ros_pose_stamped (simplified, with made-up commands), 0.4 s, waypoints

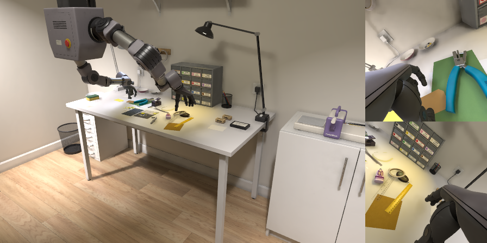R 350 -445 166, 0 0 -100, 100 0 0, 96, tips 15 -12 123, 26 105 124, 5 106 125, -16 106 122, -40 102 103. L 593 259 37, 2 -6 -100, -92 -40 0, 30, tips 16 -15 109, 24 -78 110, 5 -43 74, -11 -41 65, -27 -37 60. Base. Camera -863 -1367 675, 74 56 -37, 60 -80 -1
right_pose: {position: {x: 0.3501, y: -0.4452, z: 0.1658}, orientation: {x: 0.707, y: 0.707, z: 0.000, w: 0.000}}
right_gripper: {position: 0.0960}
right_thumb: {thumb_x: 0.0152, thumb_y: -0.0121, thumb_z: 0.1231}
right_index: {index_x: 0.0259, index_y: 0.1054, index_z: 0.1244}
right_middle: {middle_x: 0.0050, middle_y: 0.1063, middle_z: 0.1253}
right_ring: {ring_x: -0.0161, ring_y: 0.1062, ring_z: 0.1217}
right_little: {little_x: -0.0397, little_y: 0.1021, little_z: 0.1032}
left_pose: {position: {x: 0.5928, y: 0.2592, z: 0.0373}, orientation: {x: 0.835, y: -0.549, z: 0.025, w: 0.019}}
left_gripper: {position: 0.0304}
left_thumb: {thumb_x: 0.0156, thumb_y: -0.0152, thumb_z: 0.1093}
left_index: {index_x: 0.0237, index_y: -0.0780, index_z: 0.1103}
left_middle: {middle_x: 0.0050, middle_y: -0.0432, middle_z: 0.0742}
left_ring: {ring_x: -0.0114, ring_y: -0.0406, ring_z: 0.0655}
left_little: {little_x: -0.0270, little_y: -0.0373, little_z: 0.0597}
base: {forward: 0.0000, left: 0.0000, turn_left: 0.000}

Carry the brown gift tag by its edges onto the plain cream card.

right_pose: {position: {x: 0.3501, y: -0.4451, z: 0.1658}, orientation: {x: 0.707, y: 0.707, z: 0.000, w: 0.000}}
right_thumb: {thumb_x: 0.0150, thumb_y: -0.0120, thumb_z: 0.1231}
right_ring: {ring_x: -0.0161, ring_y: 0.1062, ring_z: 0.1218}
right_little: {little_x: -0.0397, little_y: 0.1020, little_z: 0.1032}
left_pose: {position: {x: 0.5929, y: 0.2622, z: 0.0214}, orientation: {x: 0.841, y: -0.539, z: 0.027, w: 0.015}}
left_gripper: {position: 0.0305}
left_thumb: {thumb_x: 0.0157, thumb_y: -0.0156, thumb_z: 0.1093}
left_index: {index_x: 0.0240, index_y: -0.0783, index_z: 0.1101}
left_middle: {middle_x: 0.0050, middle_y: -0.0432, middle_z: 0.0738}
left_ring: {ring_x: -0.0114, ring_y: -0.0396, ring_z: 0.0664}
left_little: {little_x: -0.0272, little_y: -0.0374, little_z: 0.0592}
base: {forward: 0.0000, left: -0.0001, turn_left: 0.000}
